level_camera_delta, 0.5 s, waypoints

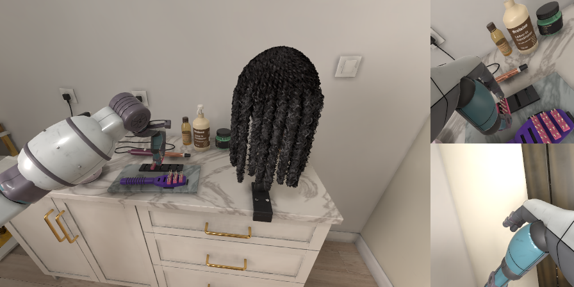R 582 -71 119, 20 58 79, 90 -42 8, 119, tips 21 -14 152, 30 130 154, 6 130 155. L -214 385 603, 0 100 1, 2 1 -100, 20, tips 21 -29 153, 23 -85 154, 9 -54 83. Base. Head 6 29. Camera 483, 0 48 88, 100 0 0

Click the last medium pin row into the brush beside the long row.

R500500500 L522530442500494500485t501487497i502513497m500499496 B500500500
